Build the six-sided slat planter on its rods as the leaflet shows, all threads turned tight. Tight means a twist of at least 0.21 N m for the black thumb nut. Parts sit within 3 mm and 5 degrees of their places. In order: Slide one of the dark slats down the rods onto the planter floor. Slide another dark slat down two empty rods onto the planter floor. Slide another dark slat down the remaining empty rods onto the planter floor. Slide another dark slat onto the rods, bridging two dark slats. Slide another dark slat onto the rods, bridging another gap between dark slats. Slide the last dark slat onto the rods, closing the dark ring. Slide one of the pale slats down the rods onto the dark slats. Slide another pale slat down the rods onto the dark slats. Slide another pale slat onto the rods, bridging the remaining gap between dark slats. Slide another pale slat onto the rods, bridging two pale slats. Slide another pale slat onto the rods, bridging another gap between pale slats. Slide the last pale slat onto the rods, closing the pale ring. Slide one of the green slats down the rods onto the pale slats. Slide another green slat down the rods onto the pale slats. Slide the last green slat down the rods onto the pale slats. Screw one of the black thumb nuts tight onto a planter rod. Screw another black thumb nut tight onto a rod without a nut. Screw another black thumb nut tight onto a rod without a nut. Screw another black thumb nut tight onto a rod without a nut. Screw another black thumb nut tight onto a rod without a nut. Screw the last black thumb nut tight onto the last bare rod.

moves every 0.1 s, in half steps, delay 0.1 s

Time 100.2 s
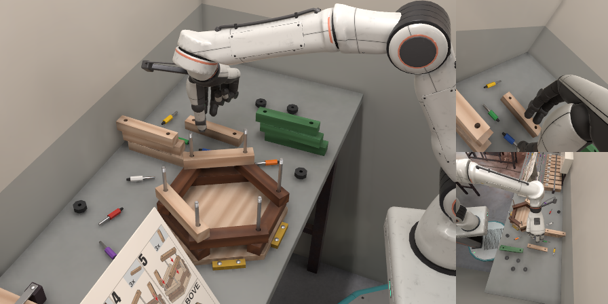C541 R489713524499600499525501597045t522533676i533599678m508600678r486557593l469556583e581625461

R498560592502532499500l501499501
R498556569503524501500
R499544539503512501500
R502526516503506501500
hold
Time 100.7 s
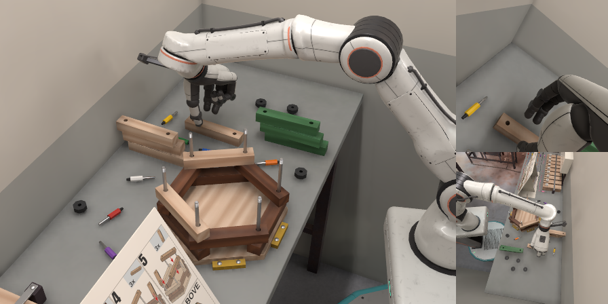C541 R488727546500600499548501588045t522533676i533599678m508600678r486557594l470555584e567638473

hold
R501498497
hold
hold
R502518499t500502500i500497500m500496500
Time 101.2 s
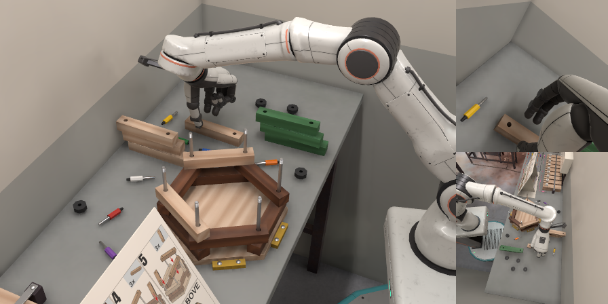C541 R488729546500600500549500587045t522533676i533599678m508600678r486557594l470555584e567638473

R501536497t500505500i500494500m500494500
R501542497
R502530499t500504500i500494500m500494500
R502516499t500504500i500494500m500494500
R502508499i500494500m500494500
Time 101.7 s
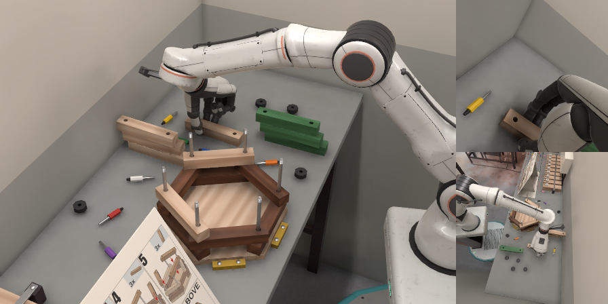C541 R488737546500600500548500587034t522538676i533593678m508593678r486557594l470555584e565640474

R502502499t500504500i500494499m500494499
Rt500501500i500499500m500498499
Rt501515496i499494498m500494497r500500498l500501498
Rt502530490i498487495m500487494r500500496l501500496
Rt504539485i497481493m499482492r500500496l501501496
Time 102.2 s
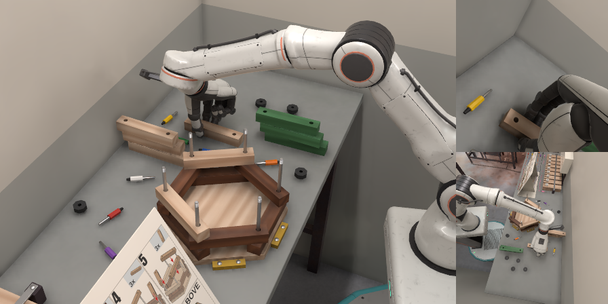C541 R488738546500600500548500587026t522540677i533588678m509588678r486557594l470555584e565640474

Rr500500496l501501496
R502494499i497480493m499481492r500500496l501501496
R502476499r500500496
R504454499t503537486r500501496l500501497
R512432498r500501496l500501497
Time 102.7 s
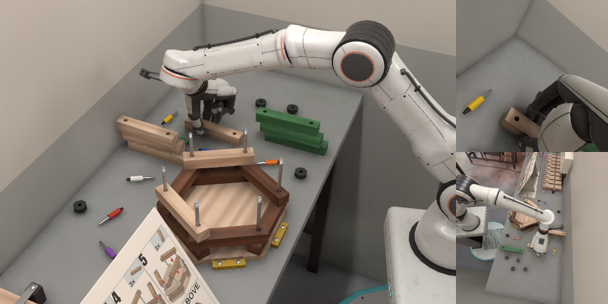C541 R488736546500600500548500587023t522543676i533588678m509588678r486557587l470557578e565640474

R528422494
R560418484r499501496l500501497
R592424471
R608432458
R610440447r500502498l500501499
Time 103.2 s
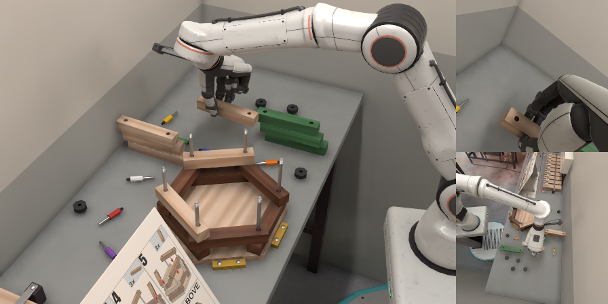C541 R500717543499600500548500588023t522543676i533588678m509588678r486559581l469558573e579627468

R607446431
R602448418499504496500
R589452406499520496500
R577456395499540496500
R558460385498560494500
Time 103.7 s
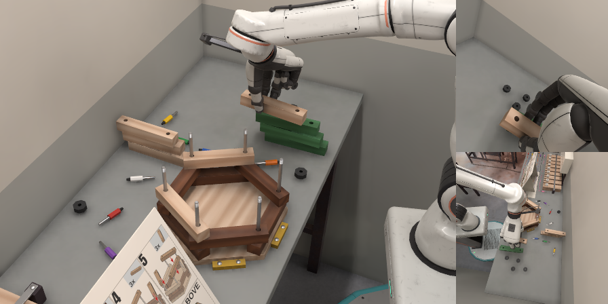C541 R527703524498600501553500585023t522543676i533588678m509588678r486560580l469560572e607615454

R540464377495572493500
R518472376495578493500
R503478380495582493500
R488484381493586494500
R475488379493588494500
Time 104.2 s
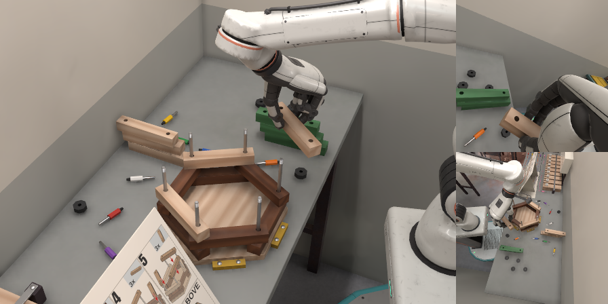C541 R537693492500600502594499535023t522543676i533588678m509588678r486560580l469560572e606615451

R465496387492584496500
R461504399492578496500
R469508426493560498500
R479512454494536500500
R491510480494516502500
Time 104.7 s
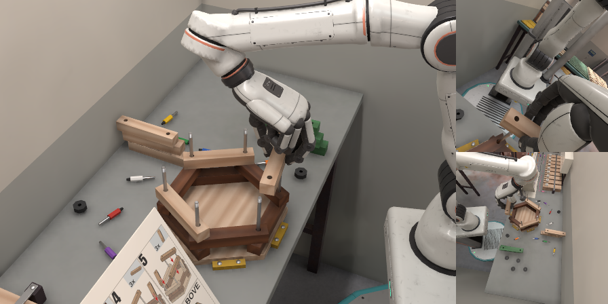C541 R528693465504600498594496465023t522543676i533588678m509588678r486560580l469560572e593618453

R496504495496506501500
R500500500
hold
R502498499498500501500
R501502502496500499500
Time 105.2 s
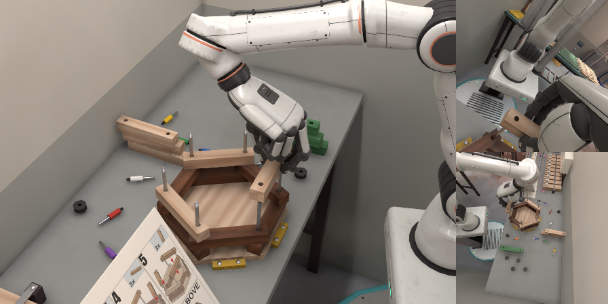C541 R527694462503600496591496458023t522543676i533588678m509588678r486560580l469560572e592619453

R499506503495500498500
R499508503
R501510502
R503510501
R503510501
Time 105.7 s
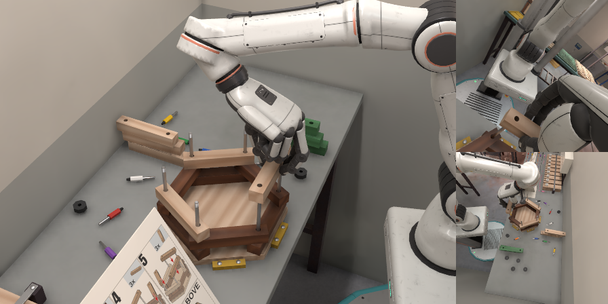C541 R527696462504600493590493458023t522543676i533588678m509588678r486560580l469560572e591619454

R503508501
R503510501
R503510501
R502510499
R502508499
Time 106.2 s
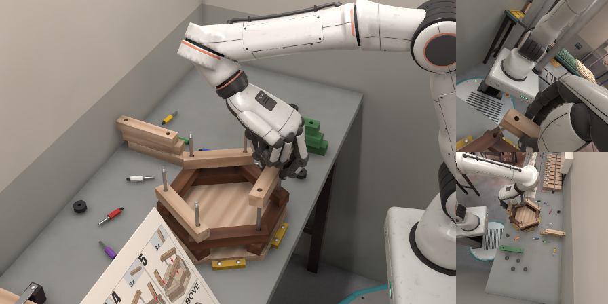C541 R527699462504600494591493458023t522543676i533588678m509588678r486560580l469560572e590620454

hold
R501500502
hold
hold
R502520499503500501500
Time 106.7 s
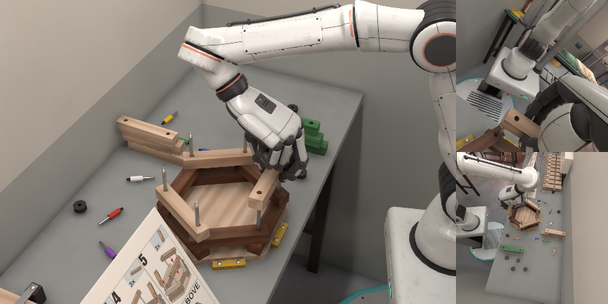C541 R527700462504600493590493458023t522543676i533588678m509588678r486560580l469560572e590620454

R504542499505500502500
R503562497506500504500
R503568497504500505500
R504562499
R502548499501500502500
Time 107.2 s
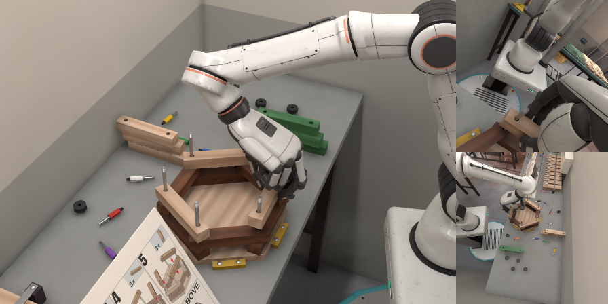C541 R527715462502600498591497458023t522543676i533588678m509588678r486560580l469560572e589620454

R502526499
hold
R504498501499500503500
R503498501
Rt503528490i498485495m499485493
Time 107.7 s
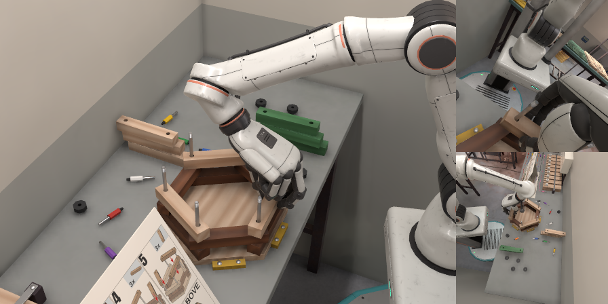C541 R527720462502600498590498457023t522543676i533588678m509588678r486560580l469560572e588621454

R501500502t501510498i499495499m500495498
Rt500499500i500501500m500501500
Rt500499500i500501500m500501500
R502500499t500499500i500502500m500502500
R502496499t500499500i500502500m500502500
R502490499t500495500i500506500m500507500r500499502l500499502
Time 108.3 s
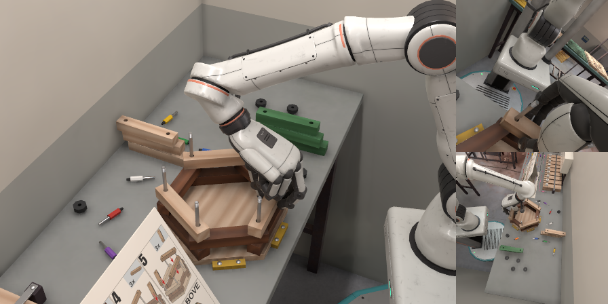C541 R527720462501600498590498458028t522540676i534590678m509590678r486560580l469560572e588621454

R503478501t500491500i500509500m500509500r500496504
R501464502t500494500r500498508l501497507
R496452499r500499506l501498504
R489450498500498500500r500500505l501498507
R473458495500484500500r500500503l501499506
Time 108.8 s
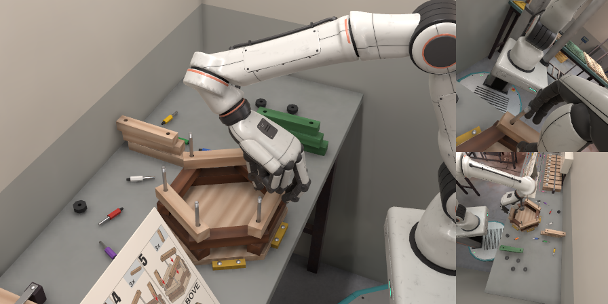C541 R526713462501600498591498458045t522533676i534599678m509599678r486557587l469557578e590620454

R457472492499468498500r500500503
R439480490497448499500r500500503
R427482493496430501500r500500503l500500501
R422482497496418501500r500500503l500500501
R425484500498418501500
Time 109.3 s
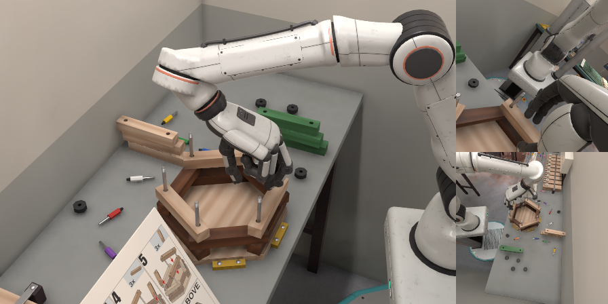C541 R513704460502600495600498494045t522533676i534599678m509600678r486557592l470556584e579625451

R427484505498416501500
R431486508498418501500
R435486513498418501500
R437486515497416499500
R439486520497416499500
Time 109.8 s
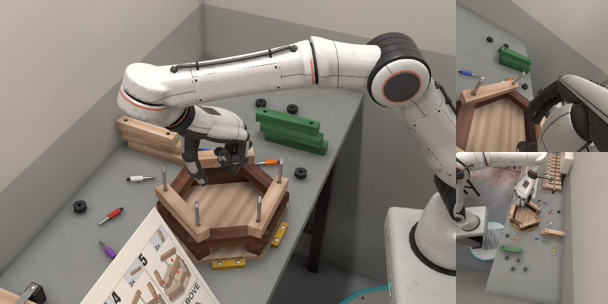C541 R494701462507600495576498564045t522533676i534599678m509600678r486557594l470555585e570631445

R442488521498418501500
R448488526498418501500
R448490527500414500500
R453492530500416500500
R454492532500416500500
